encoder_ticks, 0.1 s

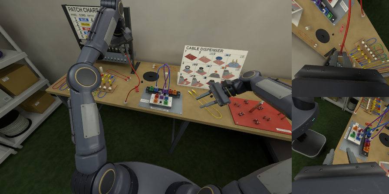R joints 28 29 28 80 11 81 -126, 487 -186 143, -10 70 -70, 86 41 29, 40. L joints -1 42 27 24 -44 102 -137, 627 273 308, 30 2 -95, -63 75 -19, 16. Torso joints 440. Base. Camera 51 17 594, 66 15 -73, 22 -97 0
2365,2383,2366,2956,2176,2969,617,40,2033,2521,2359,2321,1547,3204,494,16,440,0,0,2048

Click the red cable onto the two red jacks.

2364,2383,2366,2956,2176,2968,617,40,2061,2472,2411,2406,1662,3226,670,0,440,0,0,2048
